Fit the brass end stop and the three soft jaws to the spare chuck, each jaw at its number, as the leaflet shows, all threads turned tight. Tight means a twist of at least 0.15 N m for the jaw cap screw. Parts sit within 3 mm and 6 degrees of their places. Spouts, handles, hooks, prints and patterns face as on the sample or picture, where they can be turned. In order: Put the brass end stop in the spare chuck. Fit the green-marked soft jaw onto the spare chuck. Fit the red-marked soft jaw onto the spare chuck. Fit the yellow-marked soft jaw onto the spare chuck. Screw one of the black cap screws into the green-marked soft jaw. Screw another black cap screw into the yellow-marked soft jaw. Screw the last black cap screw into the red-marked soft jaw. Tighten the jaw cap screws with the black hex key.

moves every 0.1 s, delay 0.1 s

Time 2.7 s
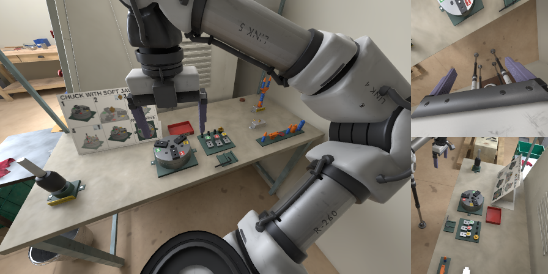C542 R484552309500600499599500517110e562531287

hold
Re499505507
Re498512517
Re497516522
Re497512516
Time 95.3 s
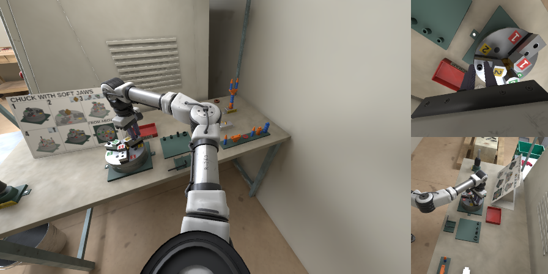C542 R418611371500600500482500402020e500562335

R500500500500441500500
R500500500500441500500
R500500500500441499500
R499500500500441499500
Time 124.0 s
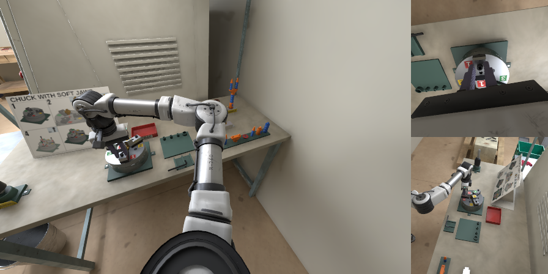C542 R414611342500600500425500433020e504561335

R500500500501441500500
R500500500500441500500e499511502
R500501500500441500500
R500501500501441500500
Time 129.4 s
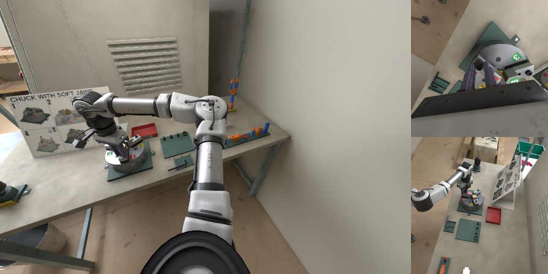C542 R414611342499600500400499505020e504557334

R500500500501441499500
R500500500500441499500
R500500500500440500500
R500500500500440500500e500514503
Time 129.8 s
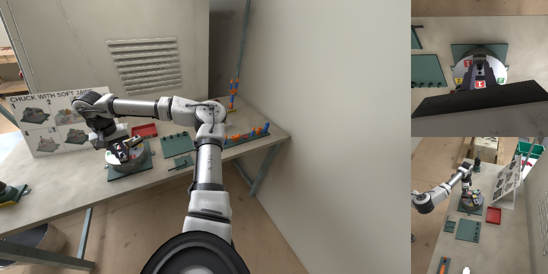C542 R414611342500600500433500426020e504561335

R500500500501441500500
R500501500501441500500
R500500500500441500500
R500500500500441499500
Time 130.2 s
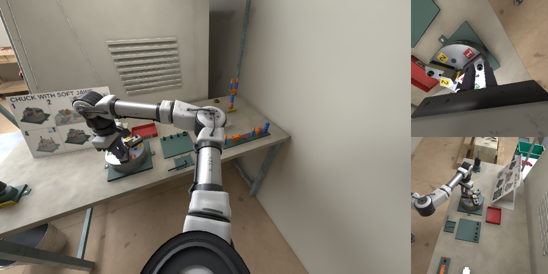C542 R414611342499600500505500400020e504565336

R500500500501441499500
R500500500501441500500
R500500500500440500500
R500500500500440500500e501495499
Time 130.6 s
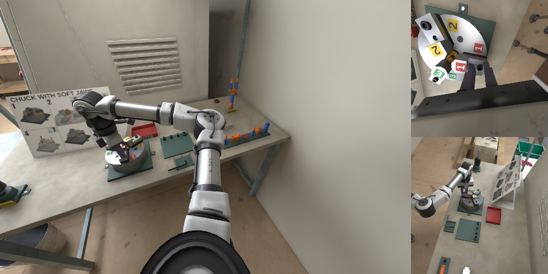C542 R414611343500600500580500441020e503568336

R499500500501441500500
R500500500501441499500
R500500500500441499500
R500501500500441500500
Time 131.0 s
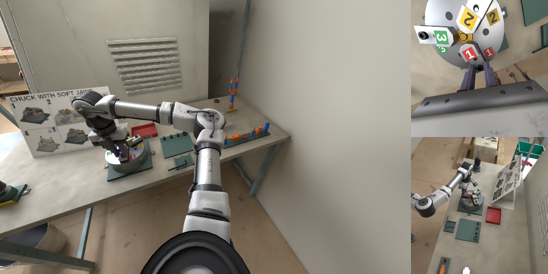C542 R414611343500600500597500525020e503567336

R500500500500443500480
R500500500501453500500
R500500500501468500500
R500500500500494500500e501492499
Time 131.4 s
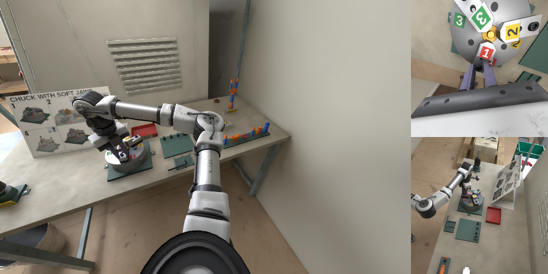C542 R414611343499600500553500585014e503570336

R501500500500519500500e501483498
R501500500500540500500
R501500500499554500500
R500500500499559500500
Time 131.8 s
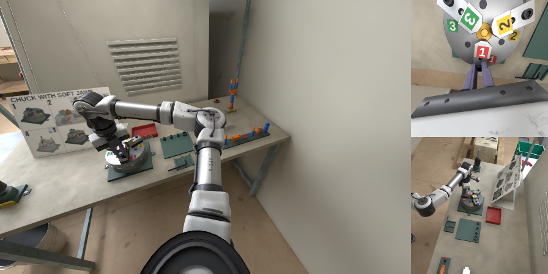C542 R414612343499600500579500561012e503566336

R500500500499559500500
R500500500500559500500
R500500500500559500500
R500500500499559501500
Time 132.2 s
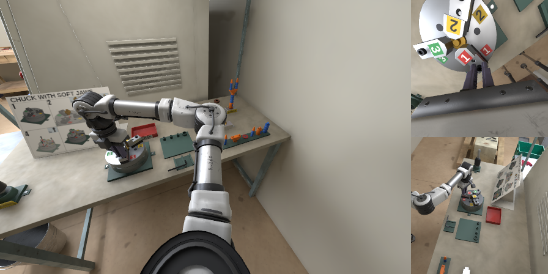C542 R414612342500600500597500477012e503562335

R500500500499560501500
R500500500500560500500e500493498
R499500500500559500500
R499500500500559501500
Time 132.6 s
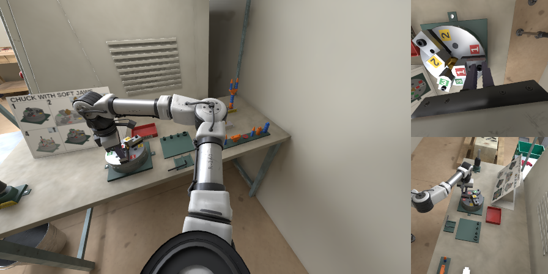C542 R414612342500600500543500410012e504558334

R499500500500559501500
R499500501500559500500
R499500501499559500500
R499500501500560501500e500492497
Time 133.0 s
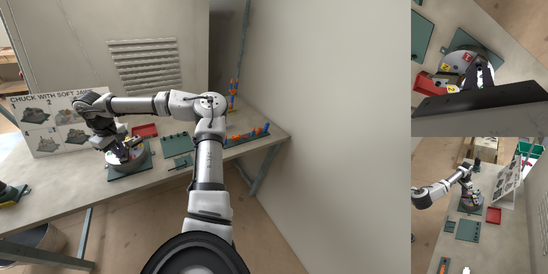C542 R414612342501600500457500410012e504553333

R499500501500560501500e501501500
R499500501500559501500e501503501
R499500501500559501500
R499500501500559500500e500503501
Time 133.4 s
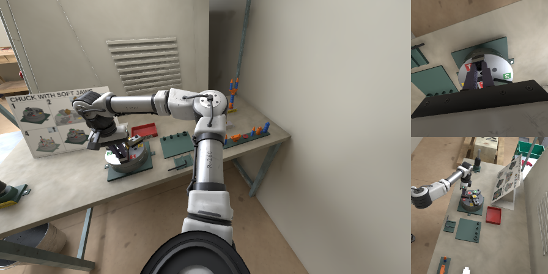C542 R414612342500600500403500477012e504551332

R500500501500559500500
R500500501500559501500e500497499
R500500501500558501510e501503501
R500500501500547500508
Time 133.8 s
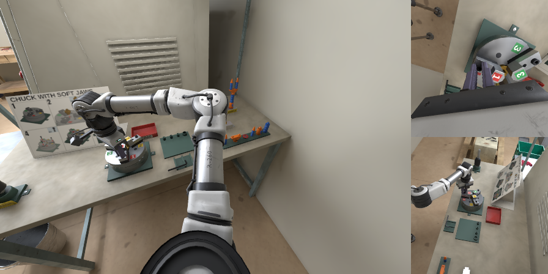C542 R414612342500600500420500560012e504550332

R500500501500532500500e500499500
R500500501500506500500
R500500501500481500500
R500500500500460500500
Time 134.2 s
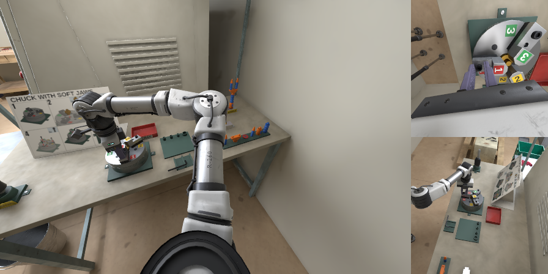C542 R414612343500600500442500581020e504551332

R500499500500447500500
R500500500501442500500
R500500500501441500500
R500500500501440499500
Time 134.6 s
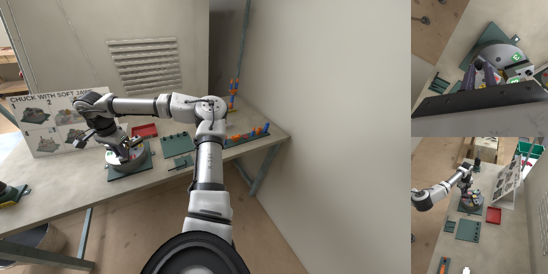C542 R414612342499600500401499517020e504556333

R500500500501440499500e499516504
R500500499500441500500
R500501500500441500500
R500500500501441500500
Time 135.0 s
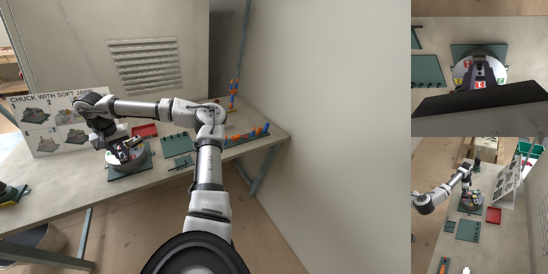C542 R414612342500600500433500426020e504563335

R500500500501441500500
R500500500500441499500
R500500500500440499500
R500501500501440500500
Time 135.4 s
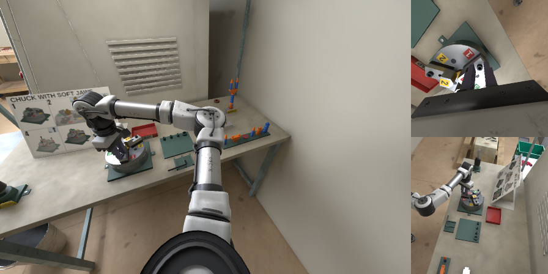C542 R414612342500600500505500400020e503565336

R500500500501441500500
R500500500500441500500e499509501
R500500500500441500500
R500500500500441499500e501494499
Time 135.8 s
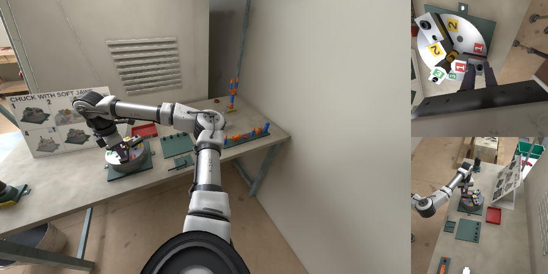C542 R414611342500600500587500450020e503569336

R500499500501441499500
R500500500501441500500
R500501500500440500500
R500501500500440500500
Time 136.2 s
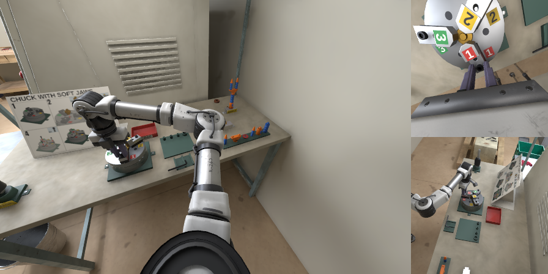C542 R414611343500600500597500525020e503568336

R500500500501443500480
R500499500501453500500
R500500500500466499500
R500500500500482499500
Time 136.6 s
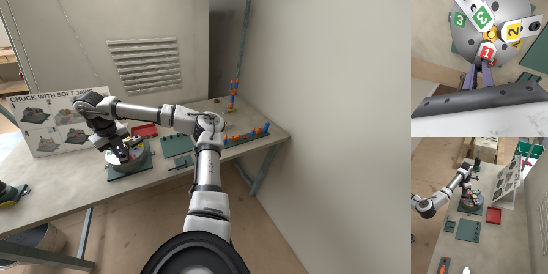C542 R414611342500600500548500588012e503570336

hold
hold
hold
hold
R500500501500512500500
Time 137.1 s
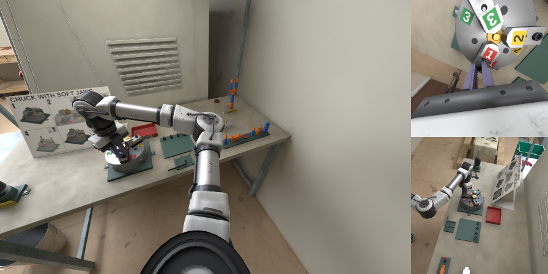C542 R414611342500600500543500590012e502570336

R500500500500527500500e504487498
R500500500500542500500e503480497
R500500500500553500500
R500500500500558500500
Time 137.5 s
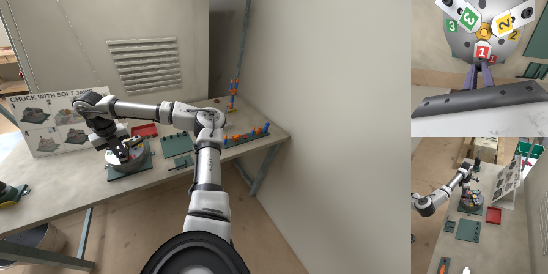C542 R414611342500600500580500560012e503566336

R500500500499559501500
R500500500499559501500
R500500500500559500500
R500500500500559500500
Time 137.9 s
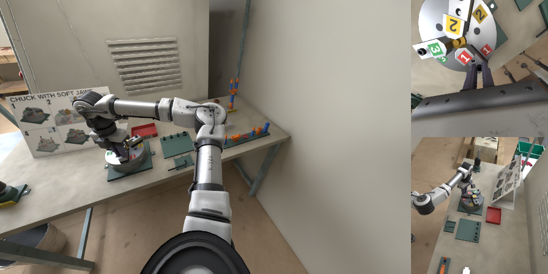C542 R414611342500600500597500477012e504562335

R500500500500559501500
R500500500499559501500e500495499
R500500500499560501500
R499500500500560500500
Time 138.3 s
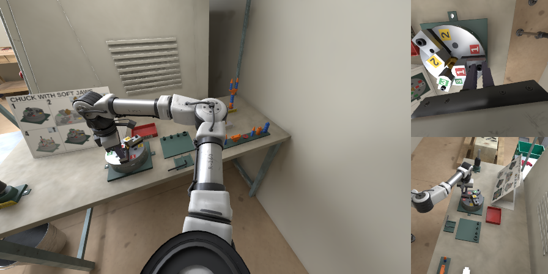C542 R414612342500600500533500405012e504557334

R499500501500559500500
R499500501500559500500
R499500501500559501500
R499500501500559501500e500492497
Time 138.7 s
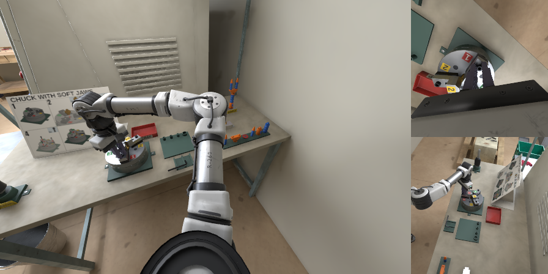C542 R414612342500600500457500410012e504553333

R499500501500559501500e500498499
R499500501500560501500e500505502
R499500501499560501500
R500500501499559501500e500503501
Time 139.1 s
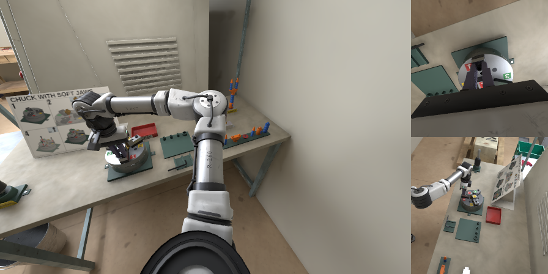C542 R414612342500600500403500477012e504551332

R500500501500559500500e500503501
R500500501500559500500
R500500501500557500510e501501500
R500500501500547500508
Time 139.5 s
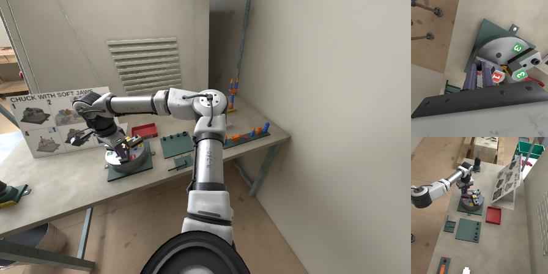C542 R414612342500600500420500560012e504551332

R500500501500532500500e500500500
R500500501500507500500
R500500501500482500500
R500500500500462500500
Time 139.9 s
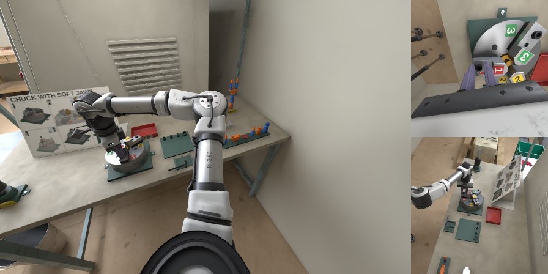C542 R414612343500600500442500582020e504552332

R500500500501449500500
R500500500501444500500
R500500500500444500500
R500500500500444499500
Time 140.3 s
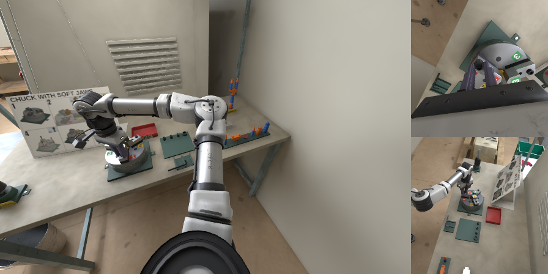C542 R414612342500600500402500520020e504556333

R500500500501444500500e500513503
R500500500501443500500
R500501500501443500500
R500500500500444500500
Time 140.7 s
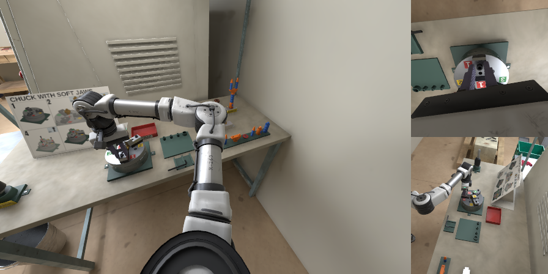C542 R414611343500600500420500440020e504561335

R500500500500444499500
R500501500501444499500
R500500500501443500500
R500500500500443500500e500511502
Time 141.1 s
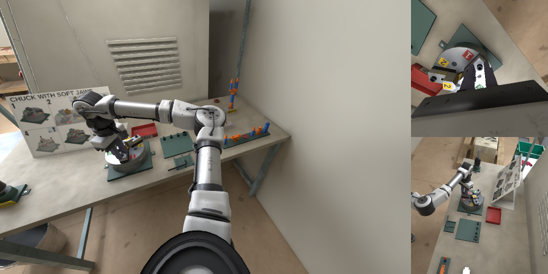C542 R414612343500600500492500400020e503564335

R500500500500444500500
R500501500500444500500
R500500500501443500500
R500500500501443500500
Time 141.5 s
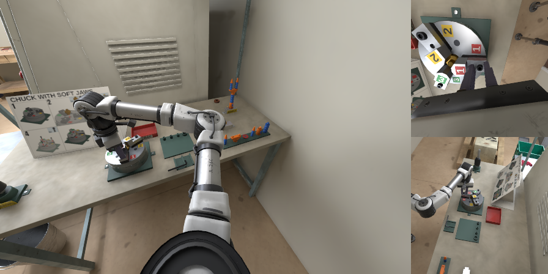C542 R414612343499600500569500428020e503568336

R500500500501444499500e500494499
R500500500500444499500
R500500500500443499500
R500501500500443500500
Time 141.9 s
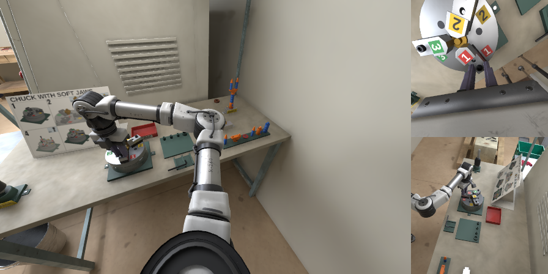C542 R414611343500600500600500505020e503568336

R500500500501444500500
R500500500501444500500
R499500500500445500480
R500500500500455500500
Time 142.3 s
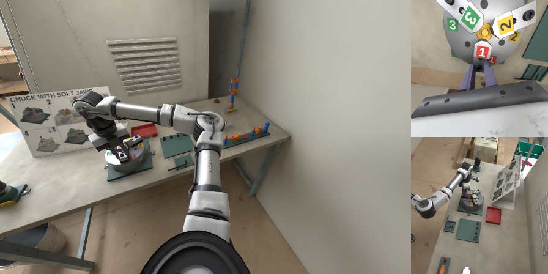C542 R414612343500600500555500584020e503571336

R500500500500468500500
R500500500500483500500
hold
hold
